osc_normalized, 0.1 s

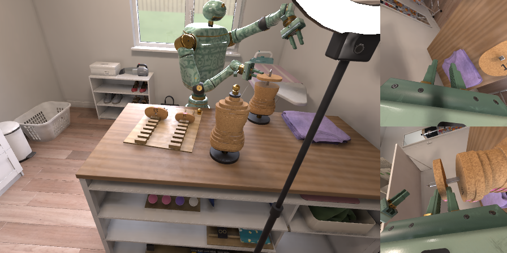R 547 -14 1088, 100 -5 1, 1 1 -100, 15. L 697 19 1286, 66 -27 -70, -71 7 -70, 29. Base. Camera 1149 -1144 1443, -62 57 -53, 66 75 5

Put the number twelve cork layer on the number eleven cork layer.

[0.003, 0.000, -0.044, 0.000, 0.000, 0.000, 0.46, 0.000, 0.000, 0.000, 0.000, 0.000, 0.000, 0.48, 0.000, 0.000, 0.000]
